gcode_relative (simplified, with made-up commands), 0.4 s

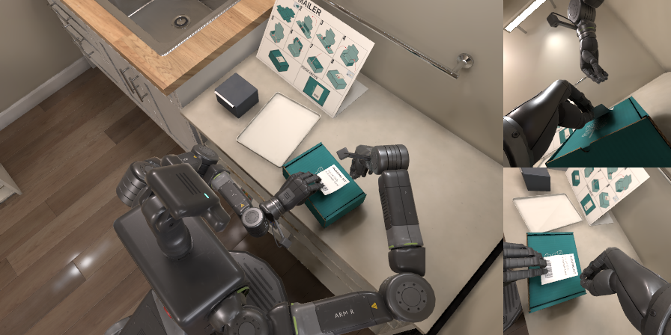R 534 -71 953, -27 -4 -96, 69 69 -22, 0, tips 15 41 124, 21 51 126, 4 50 125, -12 51 122, -28 53 109. L 450 -14 895, 84 -6 -53, -53 3 -85, 0, tips 15 -41 124, 21 -51 125, 5 -53 124, -13 -50 121, -28 -50 109. Base. Camera 65 -318 1979, 22 40 -89, 78 -63 -9

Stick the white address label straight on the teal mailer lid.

T2 G91 G1 X-2.6 Y0.2 Z-6.3
